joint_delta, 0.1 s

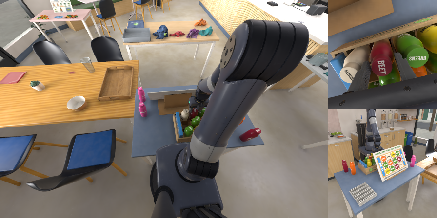R joints 18 25 115 0 40 -16, 365 -99 989, 0 0 -100, -2 -100 0, 49. Torso joints 590. Base. Head -6 57. Camera 10 146 1602, 54 -6 -84, -11 -99 0

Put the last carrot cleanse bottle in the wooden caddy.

R500492499500509500500 B500500500 E500500
